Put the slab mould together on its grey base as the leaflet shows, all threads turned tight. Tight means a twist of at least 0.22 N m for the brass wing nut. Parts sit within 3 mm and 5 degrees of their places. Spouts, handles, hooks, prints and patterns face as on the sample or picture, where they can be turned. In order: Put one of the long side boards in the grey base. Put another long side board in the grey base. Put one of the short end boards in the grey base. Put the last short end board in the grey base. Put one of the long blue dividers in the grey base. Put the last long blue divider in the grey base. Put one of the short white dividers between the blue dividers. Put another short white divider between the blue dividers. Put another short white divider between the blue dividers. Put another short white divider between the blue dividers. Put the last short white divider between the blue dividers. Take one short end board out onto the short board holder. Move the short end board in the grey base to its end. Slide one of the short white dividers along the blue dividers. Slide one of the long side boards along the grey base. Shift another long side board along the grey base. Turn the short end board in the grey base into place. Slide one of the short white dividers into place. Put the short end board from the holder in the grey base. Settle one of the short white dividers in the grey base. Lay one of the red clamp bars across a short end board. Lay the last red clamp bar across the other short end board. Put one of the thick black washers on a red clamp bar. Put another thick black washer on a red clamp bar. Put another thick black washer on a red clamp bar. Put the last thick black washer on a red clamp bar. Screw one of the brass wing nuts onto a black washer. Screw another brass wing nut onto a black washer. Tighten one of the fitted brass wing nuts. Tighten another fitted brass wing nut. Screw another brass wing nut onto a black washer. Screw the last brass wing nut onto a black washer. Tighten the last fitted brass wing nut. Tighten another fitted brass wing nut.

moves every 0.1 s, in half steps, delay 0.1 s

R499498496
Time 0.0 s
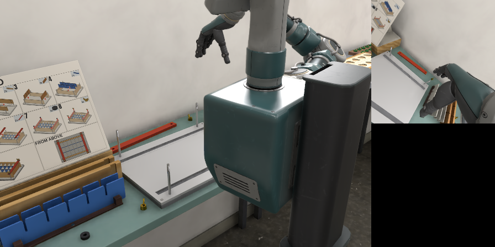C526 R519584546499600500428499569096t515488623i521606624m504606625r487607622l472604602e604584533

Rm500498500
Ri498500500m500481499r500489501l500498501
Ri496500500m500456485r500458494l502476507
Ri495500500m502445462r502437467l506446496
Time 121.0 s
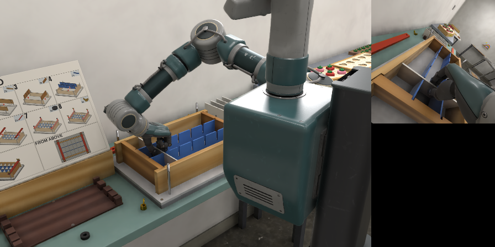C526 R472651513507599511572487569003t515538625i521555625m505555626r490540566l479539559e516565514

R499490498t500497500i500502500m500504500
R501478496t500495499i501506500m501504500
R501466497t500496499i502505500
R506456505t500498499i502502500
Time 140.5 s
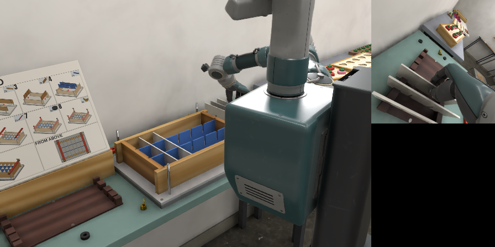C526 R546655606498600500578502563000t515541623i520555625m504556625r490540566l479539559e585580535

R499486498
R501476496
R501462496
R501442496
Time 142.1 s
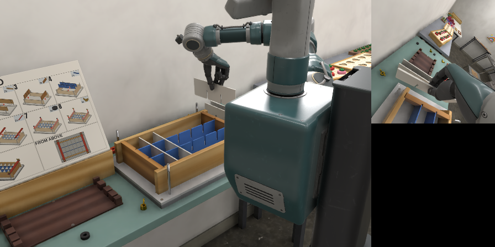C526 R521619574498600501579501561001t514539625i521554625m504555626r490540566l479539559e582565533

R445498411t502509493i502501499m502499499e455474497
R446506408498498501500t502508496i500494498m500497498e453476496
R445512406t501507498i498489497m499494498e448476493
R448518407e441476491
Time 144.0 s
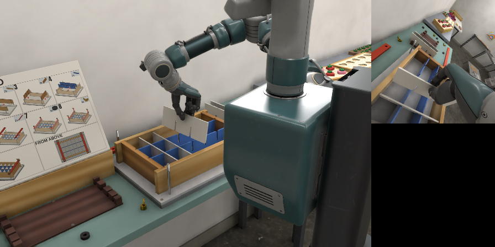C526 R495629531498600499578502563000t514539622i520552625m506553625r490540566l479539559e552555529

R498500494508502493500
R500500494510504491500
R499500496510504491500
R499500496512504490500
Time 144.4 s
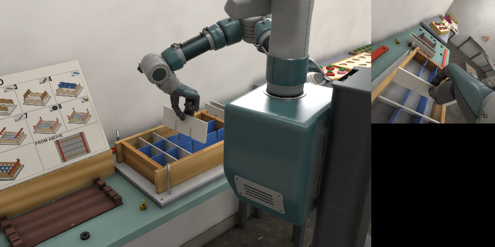C526 R495629531503600504579495561000t514539622i520552625m506553625r490540566l479539559e548555528

R499500496512504490500
R498500494510504491500e474494489
R501500496508504493500
R501498496505502496500e482490489
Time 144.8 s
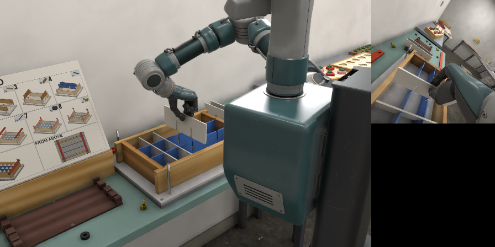C526 R495629531510599512580485558000t514539622i520552625m506553625r490540566l479539559e542554526

R499500498503502497500e486486488
R499498498e491490492
hold
hold
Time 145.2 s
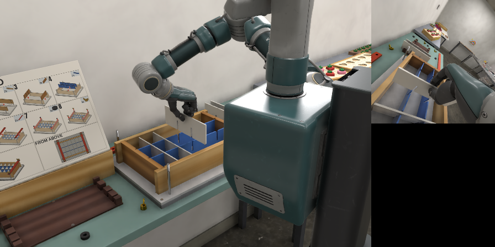C526 R495630531513598514581481556000t514539622i520552625m506553625r490540566l479539559e539552524

hold
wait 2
R501502496
R501504497
R499506498
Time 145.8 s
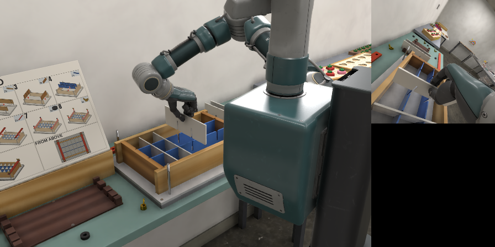C526 R495630531513598514581481556000t514539622i520552625m506553625r490540566l479539559e539552524

R499508498
R499508496
R501506497
R501506497
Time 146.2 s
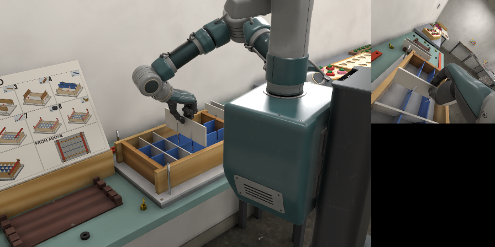C526 R495632531513598514581481556000t514539622i520552625m506553625r490540566l479539559e539553524

R501508497
R499508496
R499508496
R501508497
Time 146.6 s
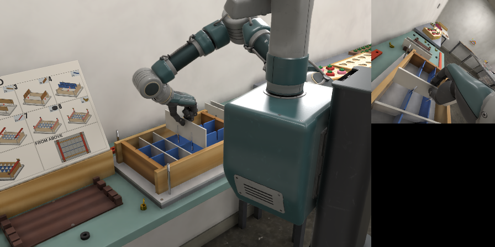C526 R495634531513598514581481556000t514539622i520552625m506553625r490540566l479539559e538554524

R501506497
R501504497
hold
R499500498
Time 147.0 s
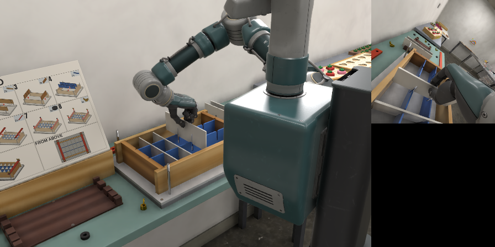C526 R495635531513598514581481556000t514539622i520552625m506553625r490540566l479539559e538555524

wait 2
R501498496
R501502496
R501506496498500501500
R501516497
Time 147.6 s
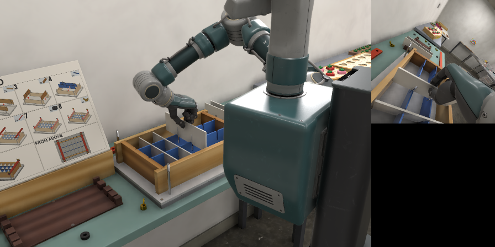C526 R495636531513598514581481556000t514539622i520552625m506553625r490540566l479539559e538555524

R501528497499500498500
R499536498499500498500
R499538496
R501536497
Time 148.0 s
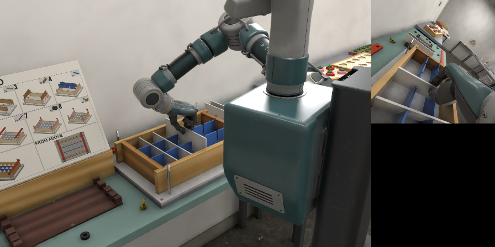C526 R495643531514598513581482556000t514539622i520552625m506553625r490540566l479539559e536559525

R501534497e487518500
R501530497e487514498
R499520496
R499512498
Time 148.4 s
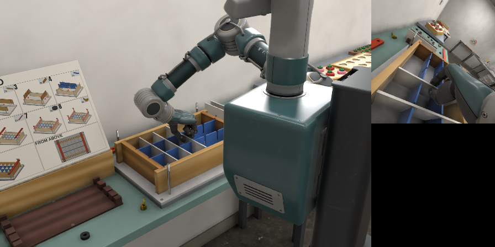C526 R495650531514598513581482556000t514539622i520552625m506553625r490540566l479539559e534563525

R501506497
R501502497
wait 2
Rt501505498i501500500m499501500
Rt501500500i500499500m500499500
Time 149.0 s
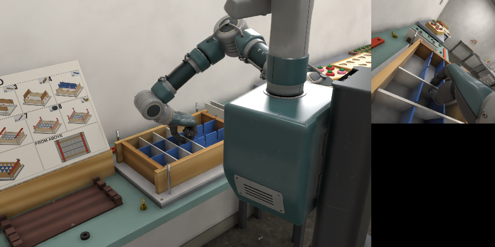C526 R495651531513598513581482556000t514539622i519552625m506553625r490540566l479539559e533564525

R501500497t500499500i500501500m500501500
Rt500498500i499500499
R501494497t500498500i499501499m500502499
R501488496
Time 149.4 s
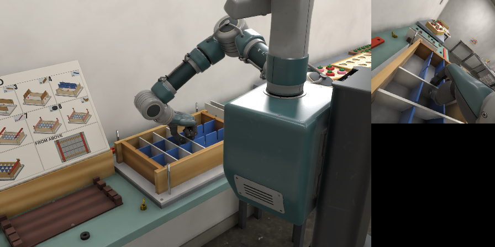C526 R495651531513598513581482556002t514537622i520554625m506555625r490540566l479539559e533564525

R501476496t500499500i500501500m500501500
R501464497i500502500m500502500
R506456506t501498502i502505501m500504501
R512454517498500501500t501499502
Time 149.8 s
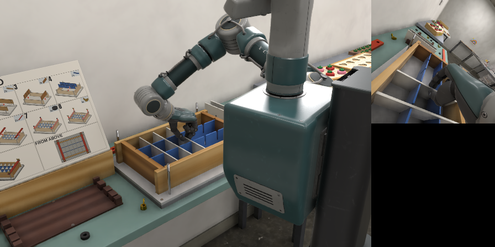C526 R495646531513598513581482556005t513536622i519555624m506557625r490540566l479539559e535561525

R522460535497500503500t501499502i502504501m501503500
R531470553497498503500t501499501i503502500
R543484570497498503500e562490516
R551496582497500505500e566498517
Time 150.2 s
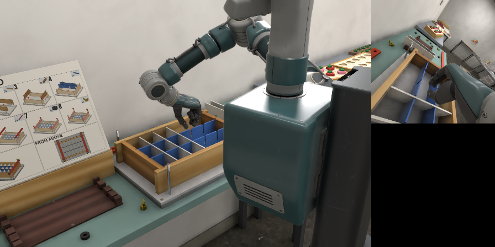C526 R499638539512599511581484557012t514534624i522560625m506561625r490540566l479539559e545557528

R555504588495500506500e571512519
R557506587495498506500e581530523
R557504587497498505500e577536520
R559504586497498505500e576542516
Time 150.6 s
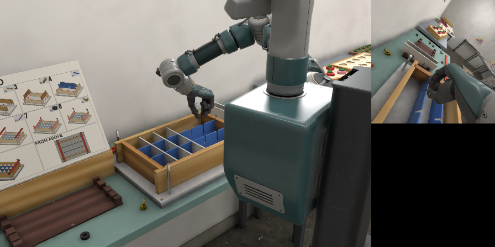C526 R511638558508599507581490558013t515533624i523560625m506561625r490540566l479539559e561559532

R561504586495496506500e566536511
R563506585495496506500e565540507
R561506586495498506500e554538504
R560510584495498506500e542536501
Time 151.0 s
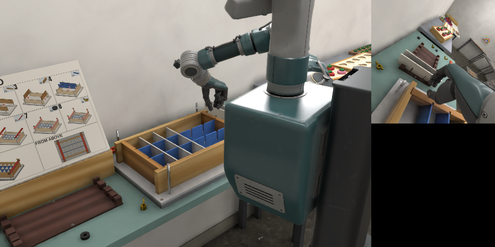C526 R524640578503600503580495560013t515533624i523560625m506561625r490540566l479539559e576567534

R554512577497496505500e532530501
R546516565497496505500e519522500
R535516550
R525514534499498503500
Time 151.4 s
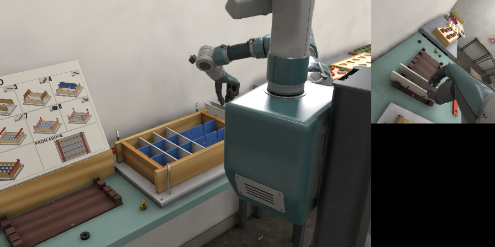C526 R536643595500600499578501562013t515533624i523560625m506561625r490540566l479539559e583573535

R514510517
R506508505
hold
hold
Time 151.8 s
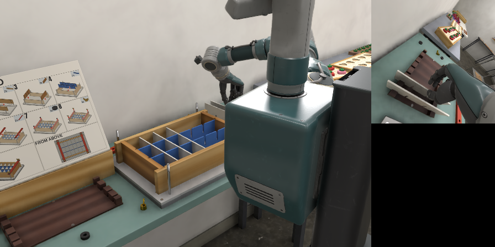C526 R539646600499600498578502563013t515533624i523560625m506561625r490540566l479539559e584575535

R499498496
hold
hold
R499502498
R499506498
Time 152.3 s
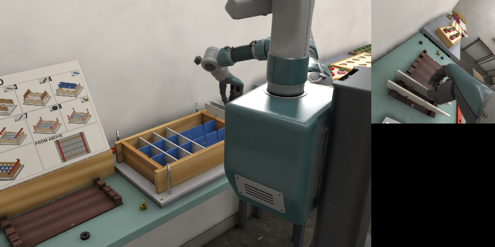C526 R539646600499600499578502563013t515533624i523560625m506561625r490540566l479539559e584575535

R501512497501500502500
R501516496
R501520497e497520503
R499520498502500499500e495524504
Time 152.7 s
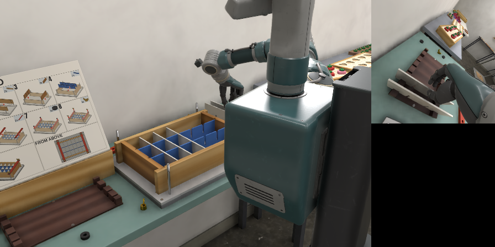C526 R539649600498600499578503563013t515533624i523560625m506561625r490540566l479539559e584576535

R501522497e494514502
R501520496e494510502
R499512496
R499506498
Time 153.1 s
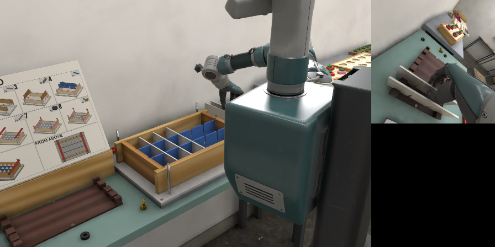C526 R539654600498600499578502563013t515533624i523560625m506561625r490540566l479539559e583579535

R499502498
R501500497
hold
hold
Rt501508500i497491499m498493500
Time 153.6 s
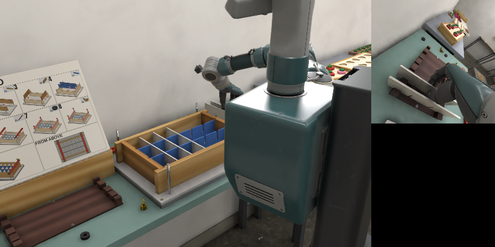C526 R539655601498600499578502563013t515533624i523560625m506561625r490540566l479539559e583580535

hold
Ri498493499m498495500
Rt500504499i500496499
Rt500507498i500494498m499499500
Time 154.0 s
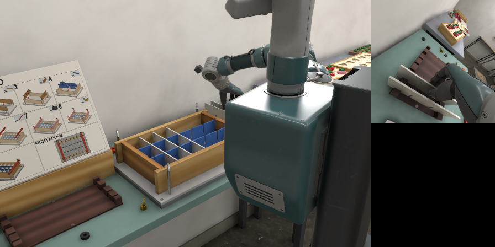C526 R539655601498600499578502563002t515538625i521554625m504555625r490540566l479539559e583580535

Rt501510496i500492497
Rt501512495i499490496m500498499
Rt501514494i499489495m500497499
Rt501515494i499488495m501497499
hold
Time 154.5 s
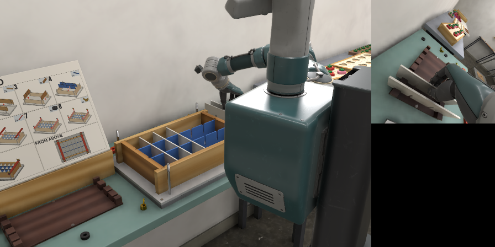C526 R539655601498600499578502563000t515539624i521553625m503554625r490540566l479539559e583580535

hold
R499492496
R499486496
R501474497
R501462497501500502500
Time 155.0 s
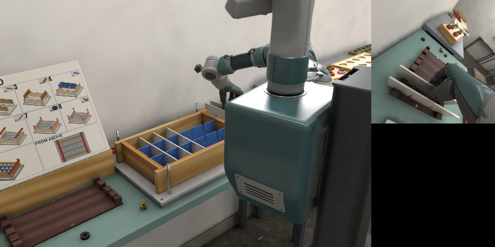C526 R539654601498600499578502563000t515539624i522553625m504554626r490540566l479539559e583579535

R501442496
R500426492
R493418483t499503500i498499500m500499499e507472496
R485418471t500505500i497499499m499498498e505468494
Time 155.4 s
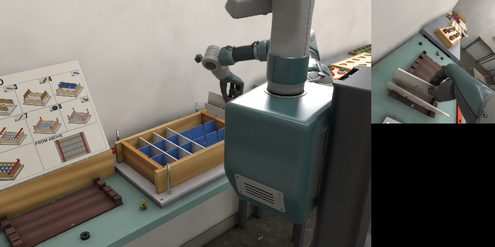C526 R539642600497600500578502563000t515539624i522552625m504555626r490540566l479539559e586576535

R475424453t500507499i497498498m499497497
R468434439499502498500t501510497i498496497m499495497
R459448425t502511496i500493497m500495498
R450460413t502512494i502490496m501495499
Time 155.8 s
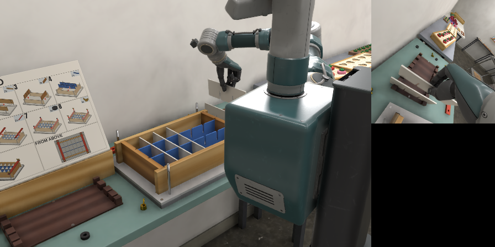C526 R534626591498600500578502562000t514540625i519555624m503555624r490540566l479539559e587570533

R448470407500500500500e482486502
R447480406e475484501
R447492404e467484502
R447502404e458472499
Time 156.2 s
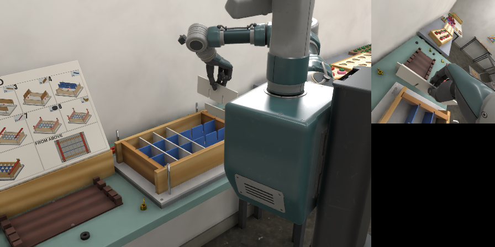C526 R523619572498600500578502562000t515539624i521553624m504554625r490540566l479539559e584567533

R447512404e453472498
R450520407e451472497
R459528416e449482497
R465528429e456494499
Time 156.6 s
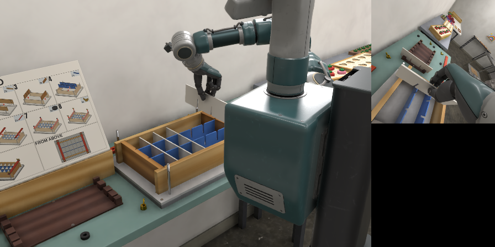C526 R512622552498600500578502562000t515539624i521553624m504554625r490540566l479539559e574561533

R476526449498498501500
R483522466
R492514482
R497508490
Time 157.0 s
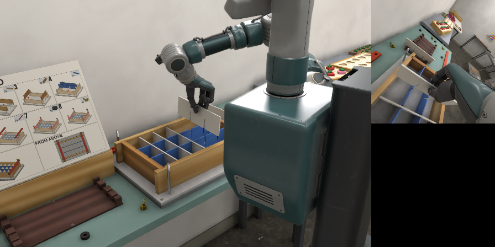C526 R506628541498600500578502563000t515539624i521553624m504554625r490540566l479539559e566560533

hold
hold
R499498498
hold
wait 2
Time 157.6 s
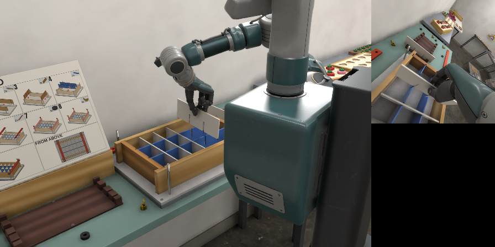C526 R506629540498600499578502563000t515539624i521553624m504554625r490540566l479539559e566561533

hold
R499502498501500497500
R499504498501502496500
R499508496500502492500
R499508496500500492500
R499508496500500494500
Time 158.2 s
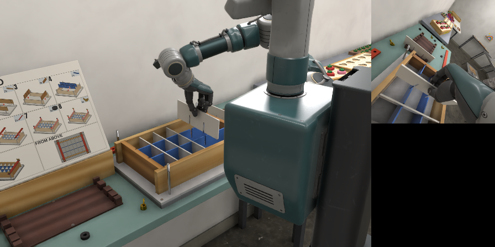C526 R506630540501600499578500562000t515539624i521553624m504554625r490540566l479539559e563561533

R499508496501502496500
R499508498
R499508498499500498500
R501508497
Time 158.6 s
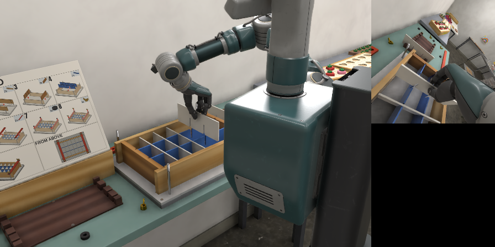C526 R505632540505600499579497562000t515539624i521553624m504554625r490540566l479539559e561562533

R501508496
R501508496
R499508498
R499506498
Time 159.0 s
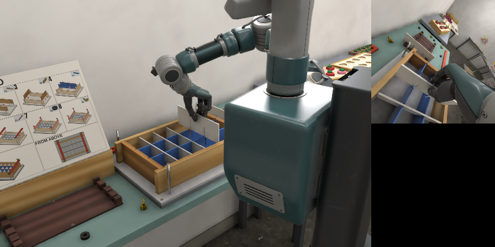C526 R505634540505600499579497562000t515539624i521553624m504554625r490540566l479539559e560563533

hold
hold
hold
R501504497
R501512497
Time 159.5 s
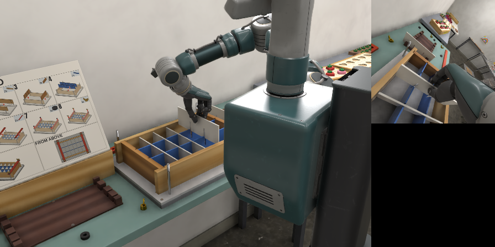C526 R505635540505600499579497562000t515539624i521553624m504554625r490540566l479539559e560564533

R501522496
R499530496
R499538498
R499538498e490512501
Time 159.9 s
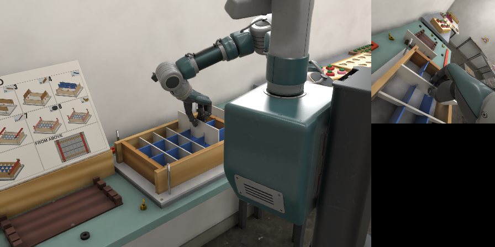C526 R505640540505600499579497562000t515539624i521553624m504554625r490540566l479539559e559566534

R501536497
R499532498
R499526498
R501516497
